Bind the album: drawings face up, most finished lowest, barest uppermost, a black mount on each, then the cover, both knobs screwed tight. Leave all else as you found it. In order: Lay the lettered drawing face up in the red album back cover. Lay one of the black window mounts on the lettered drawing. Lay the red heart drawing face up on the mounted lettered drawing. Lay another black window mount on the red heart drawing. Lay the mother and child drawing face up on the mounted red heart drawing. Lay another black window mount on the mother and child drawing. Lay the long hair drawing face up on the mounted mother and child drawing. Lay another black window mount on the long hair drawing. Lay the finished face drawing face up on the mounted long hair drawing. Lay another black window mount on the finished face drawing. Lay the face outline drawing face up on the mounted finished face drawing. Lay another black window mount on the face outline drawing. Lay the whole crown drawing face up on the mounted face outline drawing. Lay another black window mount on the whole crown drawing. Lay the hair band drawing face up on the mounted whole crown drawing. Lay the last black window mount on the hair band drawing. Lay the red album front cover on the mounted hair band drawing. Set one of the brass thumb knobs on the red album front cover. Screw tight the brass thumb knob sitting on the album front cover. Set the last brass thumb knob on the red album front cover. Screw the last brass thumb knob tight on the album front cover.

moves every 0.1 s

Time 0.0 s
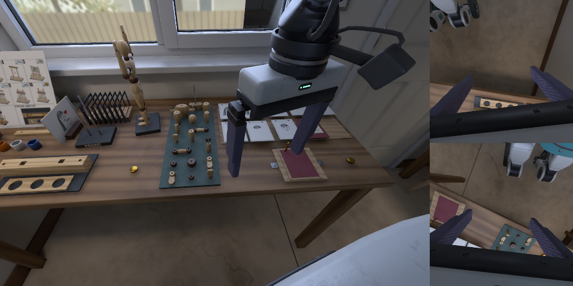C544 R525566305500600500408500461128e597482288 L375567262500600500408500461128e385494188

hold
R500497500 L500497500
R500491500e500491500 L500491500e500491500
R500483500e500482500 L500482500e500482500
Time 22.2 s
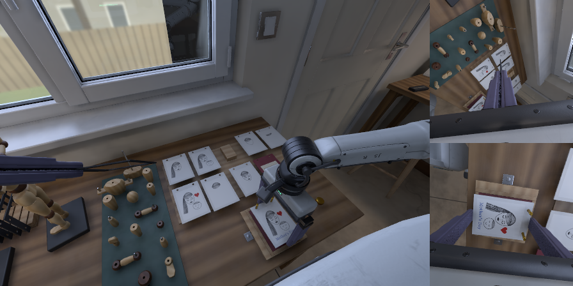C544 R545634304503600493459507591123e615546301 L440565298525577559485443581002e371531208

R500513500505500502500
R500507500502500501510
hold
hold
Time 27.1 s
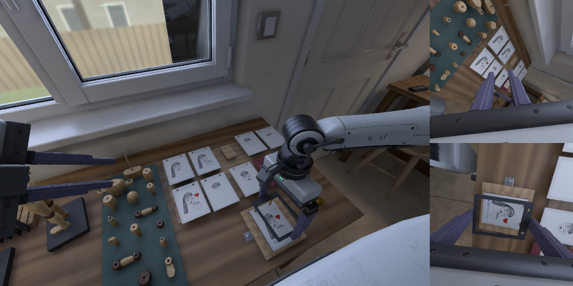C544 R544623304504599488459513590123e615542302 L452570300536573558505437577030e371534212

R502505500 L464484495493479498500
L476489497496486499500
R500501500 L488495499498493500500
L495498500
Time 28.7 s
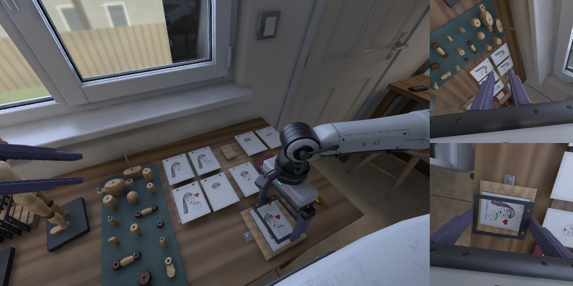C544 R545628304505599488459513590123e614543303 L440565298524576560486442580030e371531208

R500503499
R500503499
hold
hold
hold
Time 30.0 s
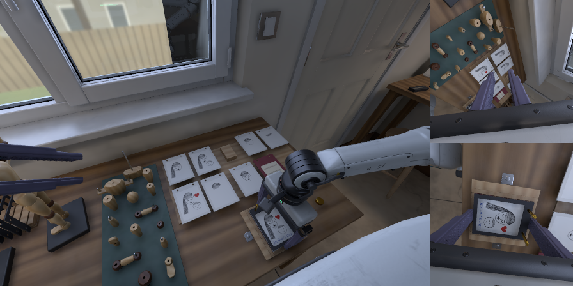C544 R545639304500600500459500591123e615546301 L440565298525576560486442580030e371531208

hold
R500498500 L499500500499499500484
R500492500 L493502500499496499500
R499484501 L486501499498493498500
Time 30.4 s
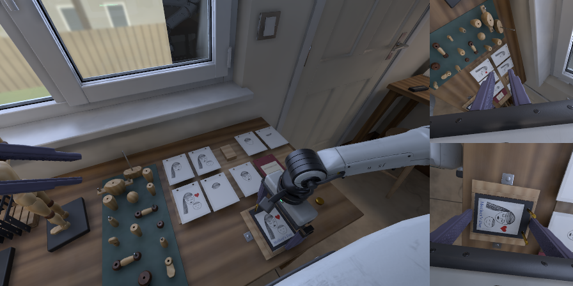C544 R545638304500600500459500591128e616545300 L439565298523577560483443580022e371531207

R492473503 L477485498496488497500
R482466505 L469466499495483495500
R465476509 L458455498494480494500
R451490512 L449452495494479494500e503482493
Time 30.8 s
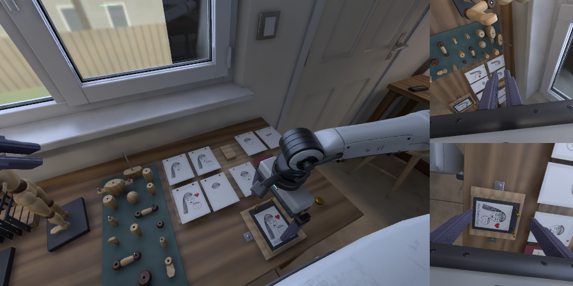C544 R537626307500600500459500591128e610544306 L425553298515580559461450577014e371528205

R444498514 L447463493493478494500
R444500515 L448478490492477494500
R444501515e444502526 L447490488492476494500
R443501515 L445498486492476494500
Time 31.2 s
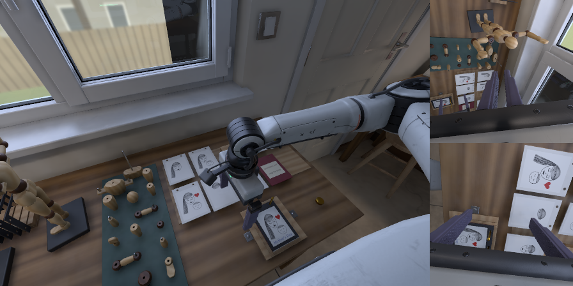C544 R515626312501600499459501591128e585546321 L405541294505584553435462566014e371524201

R443500515 L443507484492477494500
R445501514 L444515483492477494500
R452503513 L446523482492476494500
R461506510 L447528482492475494500
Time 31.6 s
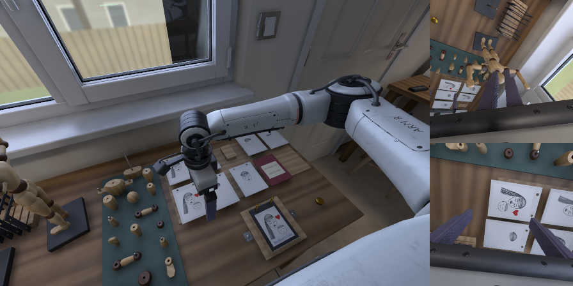C544 R491626318501600499459501591128e562547325 L381546287497590543413477543014e371527195

R475510507 L449532483492475494500
R486513505 L452536486493476495500
R494511503 L455541489493476495500
R498507501 L458544493493476495500e500504501
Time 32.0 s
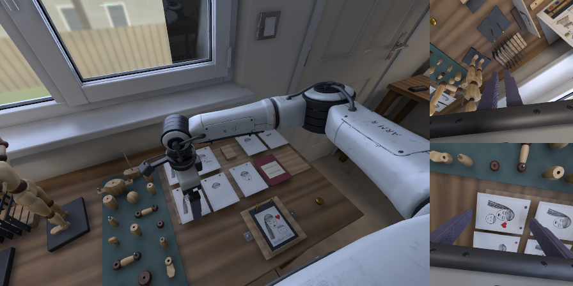C544 R481631321501600499459501591128e555550325 L357563279492595529401490505014e371531193

L462547498493477495500
L466548503494478495500
L472554509494480496500
L476557513495482497500
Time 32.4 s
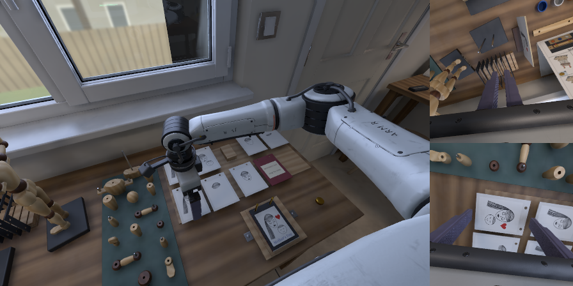C544 R481631321500600500459500591128e555551325 L341585280493598516404498472014e370533199

L481557515496485497500
L486553515497488497500
L492543512498491498500
L497530508499495500500e502506512
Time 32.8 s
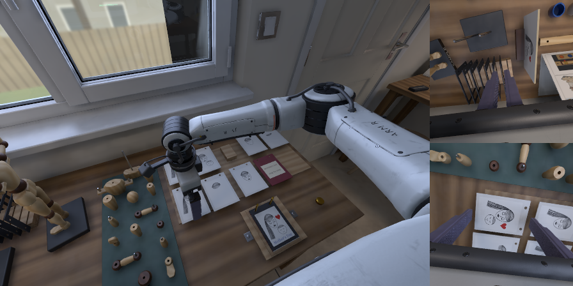C544 R481631321500600500459500591128e555550325 L335607285496600509411500454014e371539211

L499516505
L500506502
L500502501501500500500
hold
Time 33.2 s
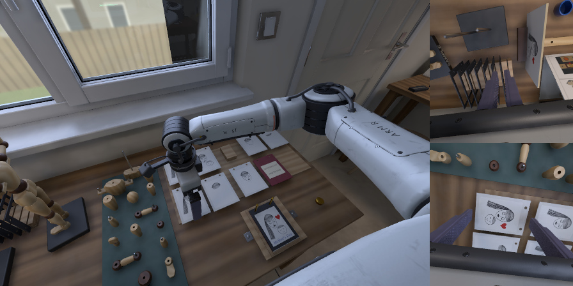C544 R481632321500600500459500591128e555551325 L334612286495600508412500453014e371540213

L500500500
hold
R500501500 L501501500
R500507500 L501505499
R500513500 L501510498
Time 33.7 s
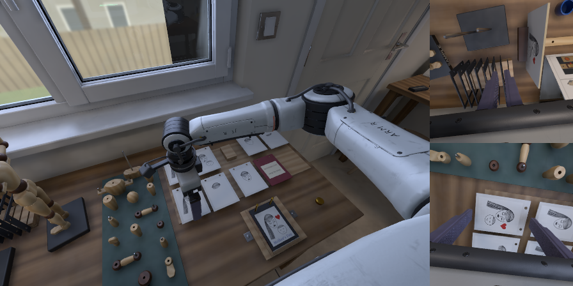C544 R481633321500600500459500591128e555551325 L335613286495599509412500453014e371540212

R500513499 L501516499
R501509500 L501520500
R501505501 L500516500
R500502500500500500492 L500509500500500500486
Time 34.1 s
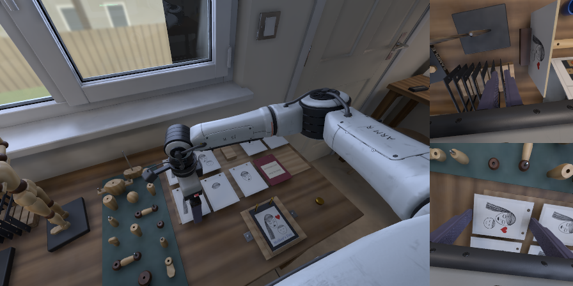C544 R481637321500600500459500591128e555553324 L335620285495599509412500453014e371543212

L500503500
L500501500
hold
hold
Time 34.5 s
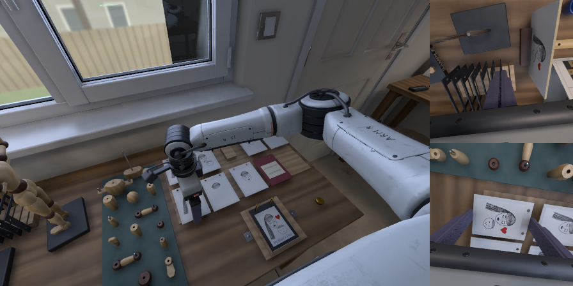C544 R481637320500600500459500591123e554553324 L335621285495599509412500453002e371543213

hold
R500498500 L500499500
R501490500500500500496 L500494500
R504481500 L500486500
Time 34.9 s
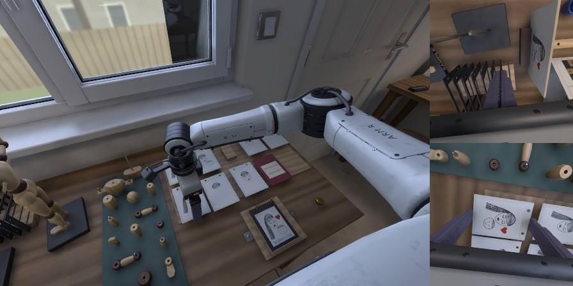C544 R481635320500600500459500591123e555553324 L335620285495599509412500453001e371543212

R516473496499500500500 L500470500
R531469492498500499500 L500454500
R548478488497500498500 L501445500
R559491484496500498500 L502442500e501479502
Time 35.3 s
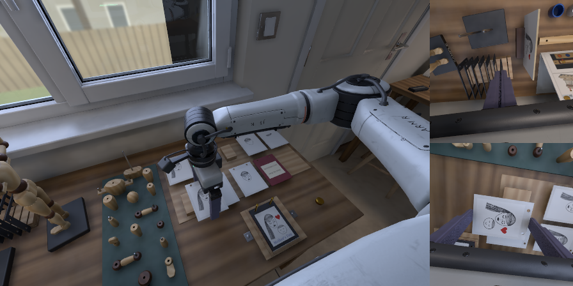C544 R494624317501600498459502591123e568547325 L335602285495599510412500453001e371538211

R563498484496500498500 L506442498501502501500e500478496
R563498484496500498500e556491483 L511441497502504502500
R563498483496500498500e556491477 L516440495503506503500
R562498483496500497500 L520438494504508504500
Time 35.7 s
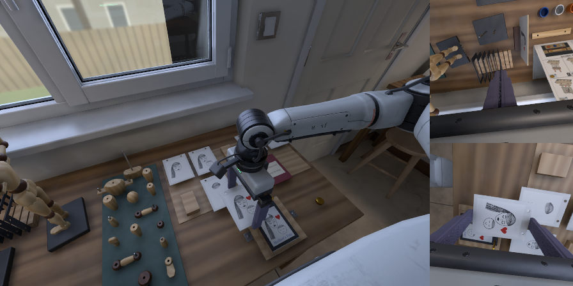C544 R525623310503600492459508591123e594544317 L340573284492599514409498459001e371529208

R558499484496500497500 L524441495504510504500
R550500487497500498500 L527444496504512505500
R536503491 L531447496504516505500
R522505494499500499500 L535449497505520506500
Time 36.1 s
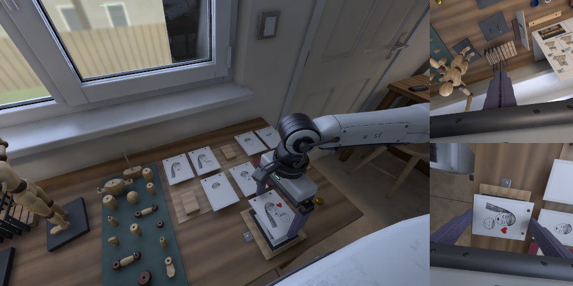C544 R543623305504599489459512590123e613542304 L353548282487596523403492479001e371524204

R510505497499500499500 L540453500506524507500
R503504499 L543458501506526507500
L546465503506527507500e502490496
R500501500 L549472504507528507500
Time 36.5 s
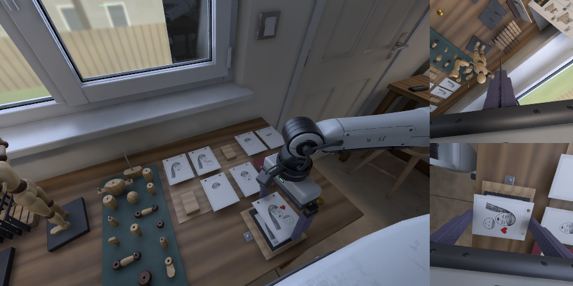C544 R545625304505599488459513590123e614542302 L372531282488592537403480517001e372519202

L551478506507529506500
L552484508507529506500
L553492510507529506500
L554499510507529506500
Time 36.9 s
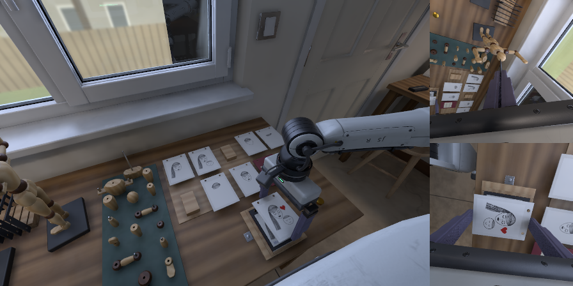C544 R545625304505599488459513590123e614542302 L395525286497587550422467553001e373518203

L555508511507528506500e500502501
L556516513507527506500e499504501
L554525513507526506500
L550534513507524505500
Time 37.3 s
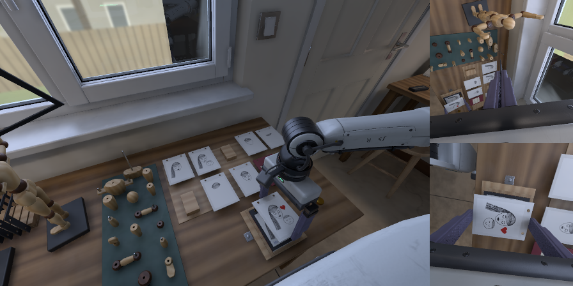C544 R545625304505599488459513590123e614542302 L419533291510581557452453574001e372519204

L546545513506522504500
L542553513506520504500
L535555512505517504500
L529552510504514503500e498516504
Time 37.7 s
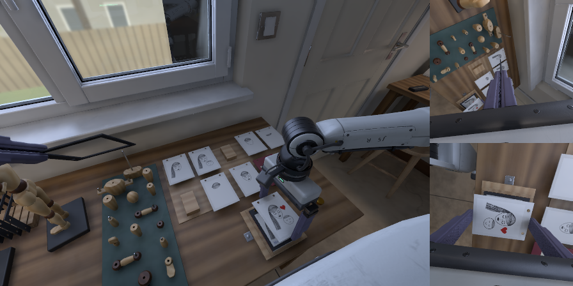C544 R545625304505599488459513590123e614542302 L436555296521578559478445580001e371527207

L520541507503510502500e499512503
L511527504502507501500e500508501
L505513502501503500500e499505499
L501504501
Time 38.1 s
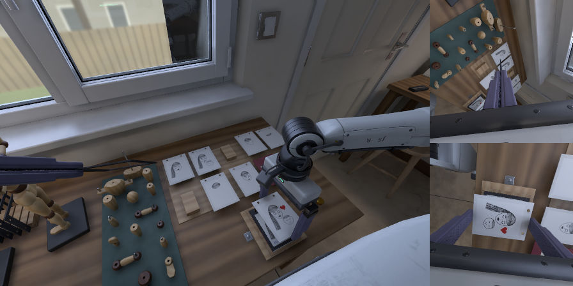C544 R545625304505599488459513590123e615542302 L441565298525577559485442580001e371531208

hold
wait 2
R500502500
R500504500
R499507500
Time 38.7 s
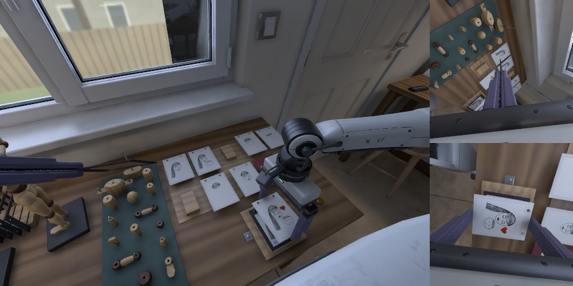C544 R545626304505599488459513590123e614543302 L440565298525577559485443581001e371531208

R499508501
R500506500
R500504500
R501503499
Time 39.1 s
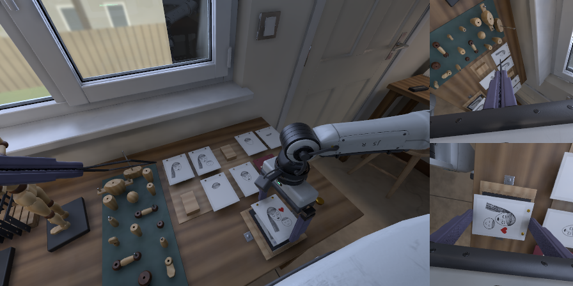C544 R545628304505599488459513590123e614544303 L440565298525577559485443581001e371531208

R501502499
hold
R500501500
hold
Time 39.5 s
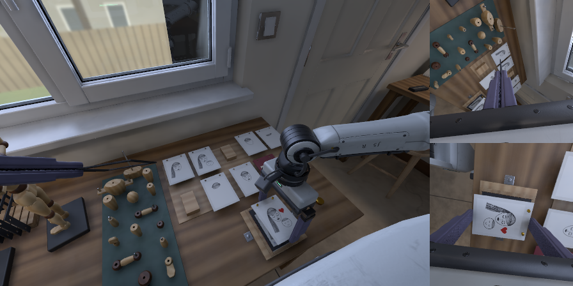C544 R545629304505599488459513590123e614544303 L440565298525577559485443581001e371531208

hold
R500505500502500500500
R500510500504500501500
R500517500506500503500
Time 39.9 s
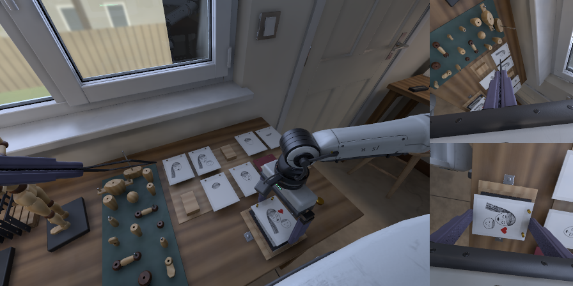C544 R545631304505599491459510591123e614544302 L440565298525577559485443581001e371531208

R500521500507500504500
R499517500506500503500
R500509500504500502510
R500503500
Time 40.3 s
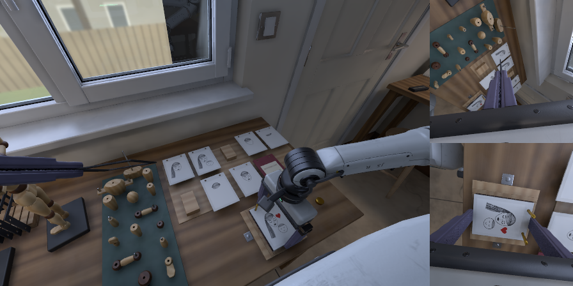C544 R545638304500600500459501591123e616546300 L440565298525577559485443581001e371531208

hold
hold
R500499500 L501501500500501500500
R500493500 L506503501501503500500
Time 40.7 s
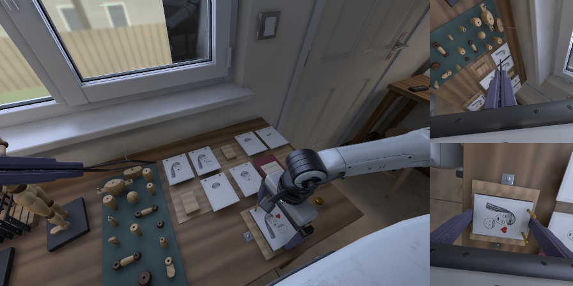C544 R545638304500600500459500591128e616546300 L441565298525577559486443581001e371531208

R499483500 L513507503502507501500
R493463502498499504500 L527514506505514502500
R485445502494497509500 L541520508507520502500
R476442503490495516500 L549523509507524502500
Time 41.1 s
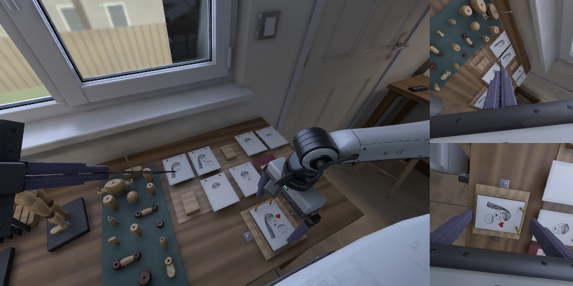C544 R542623305494600496457501590128e619542297 L452571300535574558503437578001e371534214

R468446504488493521500 L552524509508526502500
R464452505486493524500 L553524510508526502500e512514538
R463456504486493525500 L554523510508525502500e514513540
R463462503487494523500e497499506 L555523509508525503500
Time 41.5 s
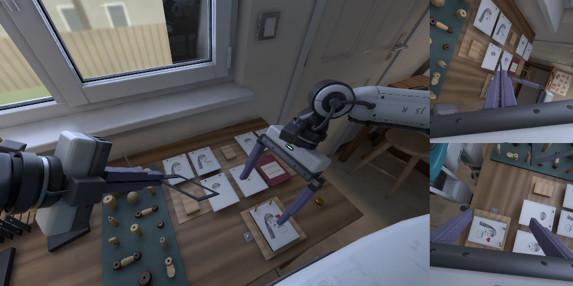C544 R527602306463589475447502585128e622539294 L475581305553569549533430563001e376541231

R464468501488494520500e492499512 L554522508508524503500
R469480497492496515500 L546518507507521502500
R477492494495498509500 L536514506505516501500
R486498494498499504500 L523509503503510500500
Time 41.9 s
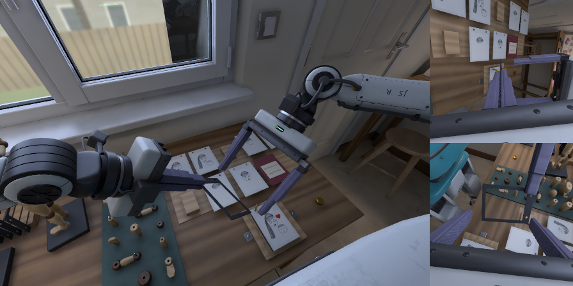C544 R514592305447575461442500581128e618539299 L495589308564567537552426543001e386546247

R494501497 L511504502502505500500
L503501501
L501500500
R500500500
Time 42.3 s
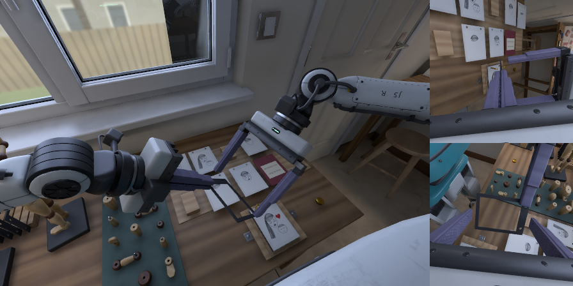C544 R513592304446575461441500581128e617539299 L498591308566566535554426539001e387547249

hold
R499501499
R496506497
R493510495
R493510495500500501500
